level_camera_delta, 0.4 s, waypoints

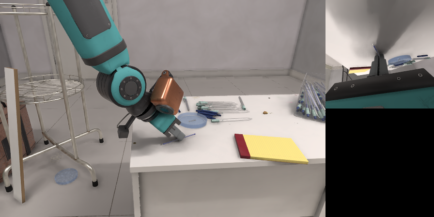R 45 293 512, 59 73 34, -50 0 86, 2. Camera 309, 0 39 92, 100 0 0

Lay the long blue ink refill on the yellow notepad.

R501480500500500500498
